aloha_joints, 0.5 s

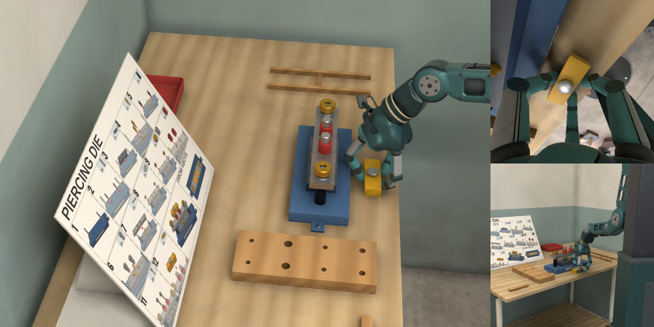R joints -14 3 74 18 -40 153, 432 108 817, 0 0 -100, -85 -52 0, 33, tips 0 -34 153, 17 10 151, -18 10 151. Torso joints 845. Base. Camera -71 1180 1849, 46 -60 -66, -79 -62 0
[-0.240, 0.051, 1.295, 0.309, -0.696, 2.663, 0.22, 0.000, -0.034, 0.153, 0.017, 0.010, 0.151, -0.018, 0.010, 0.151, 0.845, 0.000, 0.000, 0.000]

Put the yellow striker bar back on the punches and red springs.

[-0.241, 0.033, 1.390, 0.283, -0.769, 2.699, 0.12, 0.000, -0.024, 0.150, 0.011, 0.006, 0.148, -0.011, 0.007, 0.148, 0.845, 0.000, 0.000, 0.000]
